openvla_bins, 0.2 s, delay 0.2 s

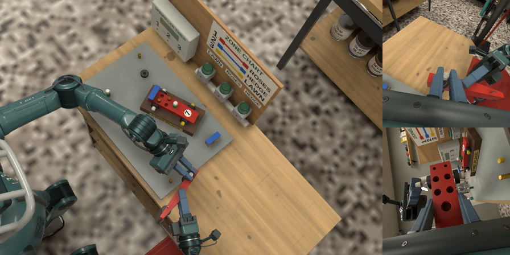R -31 201 1258, -20 -93 31, -13 33 93, 44. L -3 133 1220, 60 63 49, -52 78 -35, 12. Base. Camera 1420, 12 -33 -94

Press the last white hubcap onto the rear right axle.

128 128 128 128 128 128 79 128 129 132 128 128 128 0 128 128 128
